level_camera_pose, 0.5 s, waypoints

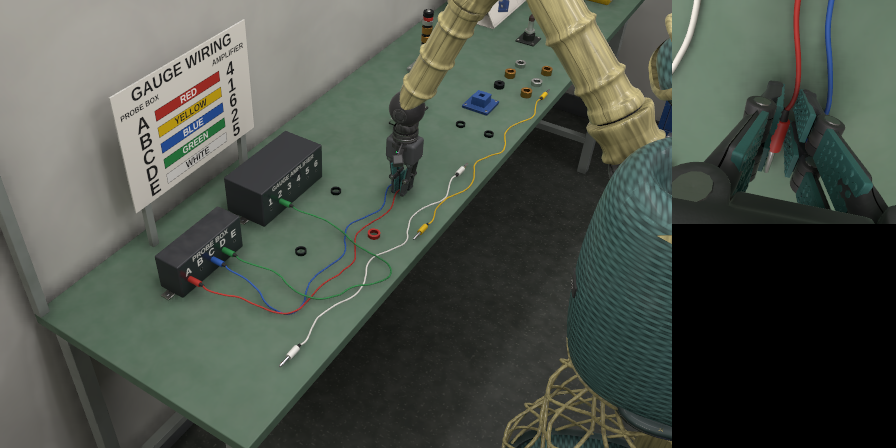R 168 1206 1550, 0 100 0, -83 1 56, 12. Base. Camera 1226, 0 65 76, 100 0 0
R542802637500600500417501556012 B500500500

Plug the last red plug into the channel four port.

R535783635494600505409492541000
